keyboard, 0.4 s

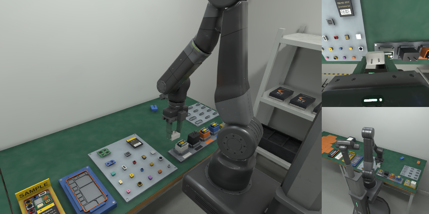R 90 528 723, 1 99 -14, 73 9 68, 51. Base. Camera 643, 3 48 87, 100 -6 0

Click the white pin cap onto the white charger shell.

> d36 f8 w11 e1 x10
